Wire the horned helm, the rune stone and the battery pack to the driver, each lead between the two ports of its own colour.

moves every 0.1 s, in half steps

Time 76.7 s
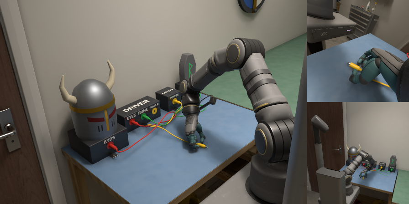C526 R532664486536591477447500415013t515521591i515557592m506537562e562575470

hold
R502502499
R500500500
hold
hold
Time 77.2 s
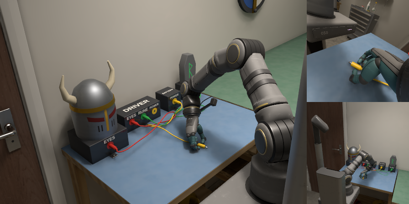C526 R532665486536591478447500415013t515521591i515557592m506537562e562576470

hold
Rt500504500i500496500
R499498502t500505500i500495500
Ri500495500
Rt500503500i501494500
Ri501495500
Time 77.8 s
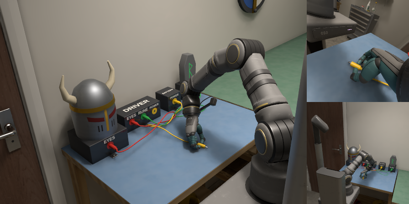C526 R532665486536591478447500415005t515526591i515550592m506537562e562576470

Rt500502500i501494500
Rt500502498i500496497
Rt501511493i502488491m500500498
Rt503520487i505482485m500500497
Rt503521486i504481485
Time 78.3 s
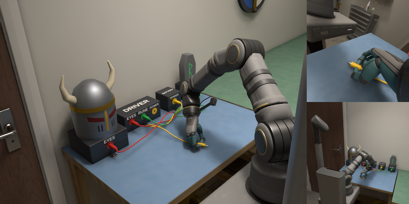C526 R532665486536591478447500415002t514528589i516547590m506537560e562576470

Rt504522486i504479485m500500497
hold
R500488500500502500500m500500497
R499474502500506500500
R499468504501520498500
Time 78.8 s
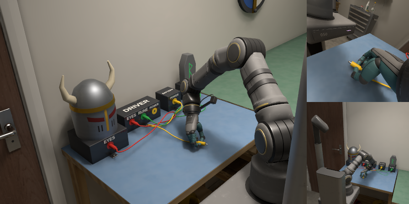C526 R532662487535591477445500416001t515528590i515547591m506537557e562575469

R497472505503538497500m500500498
R498478507503556497500
R496480509505568496500
R495480514505574495500m500500498
R494480516505576495500
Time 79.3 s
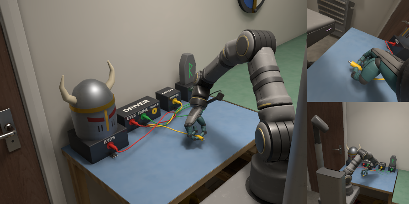C526 R531657488525591466414505450001t515529590i515547591m506537554e567568464

R492482517503576495500
R491484519503576495500
R489484522502576493500
R487484527502576493500
R485486529502574493500
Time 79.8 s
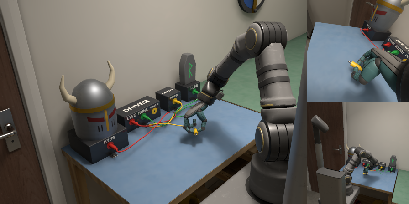C526 R528654492508591459400510501001t515529590i515547592m506537553e571561456

R482488532500574494500
R480488534498574492500
R477490535498576492500
R475492538498576492500
R474494540498576494500
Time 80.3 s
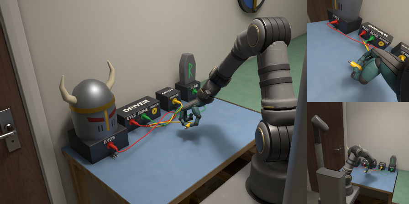C526 R522651501487590459422516561001t515529590i515547592m506537553e570557449

R472494543496574495500
R471496545496574495500
R470498548495576495500
R468500548495576495500
R466500549495576495500
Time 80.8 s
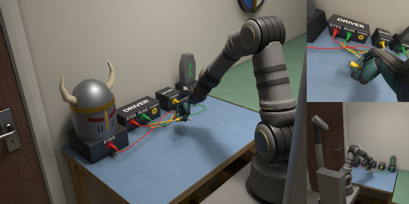C526 R515651511469590469469522593001t515529590i515547592m506537553e565556446

R464502549495576497500
R464504549495576497500
R464506549494576500500
R464506549494576500500
R466506549494578500500
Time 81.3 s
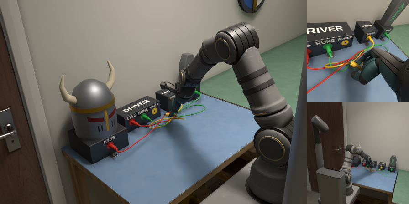C526 R507652523456589486525527593001t516529590i515547592m506537553e549559444

R467506544494576500500
R467506540494572502500
R472506533496564501500
R478506527498554501500
R481506522498538501500
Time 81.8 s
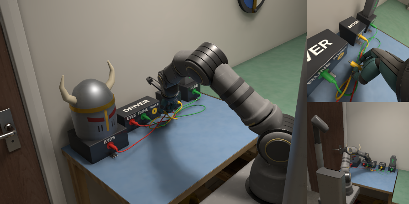C526 R500653531454589505566530569001t516529590i515547592m506537553e530571441

R482508524t503523485i506477482m500501499
R486506518
R493504512501502502500
hold
hold
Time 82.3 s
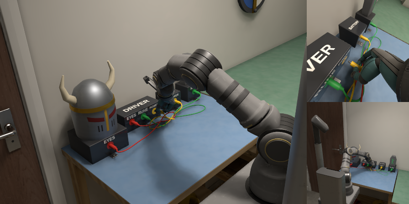C526 R498654534453588508570531565001t516528590i515547592m506538552e527575443

hold
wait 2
R499506504496500495500
R500514506492498492500
R498516507489498491500
R498510507490500492500
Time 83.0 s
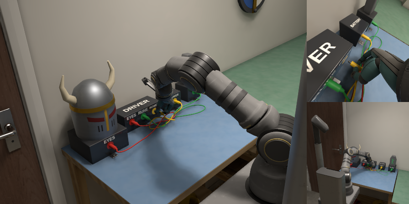C526 R498656535457590504570531564001t516528590i515547592m506538552e526578445

R497504505495500495500
hold
hold
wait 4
R501500502505500505500
R501500502509498510500
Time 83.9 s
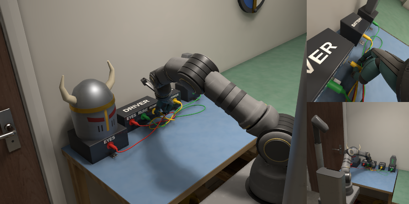C526 R497657535457590503570531564001t516528590i515547592m506538552e526579446

R499500502513498511500
R499500502511498511500
R495500505
R494500508
R491500511
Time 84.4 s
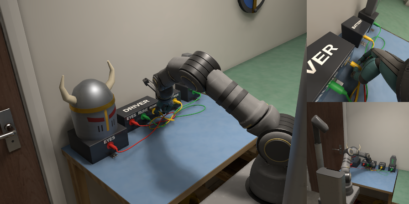C526 R496657536452587508568531566001t516528590i515547592m506538552e527577445

R490500509
hold
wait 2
R493498506t503525482i506476479
R488498509502498501500t504525482
R485498512
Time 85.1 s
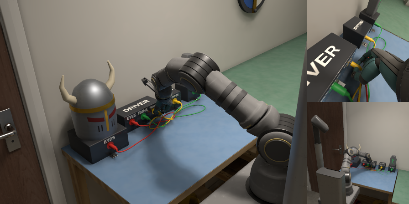C526 R495657537452587508568531566001t515529590i515547592m506538552e526579446

R483500513i506475478
R482500511
R486500508
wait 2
R493500504500500500500t502514493i503485491
R497500503t501500500i500499500
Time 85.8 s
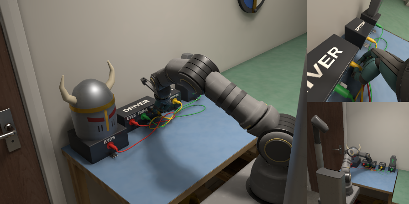C526 R494657538452587509568531567001t514529590i515547592m506538552e526580447

R500500500t500499500i500501500
R504498499t500499500i500501500
R510486497t500498499i500501499
R520468497t500498499i500502499
R535446490t500492501i499509499m500499504
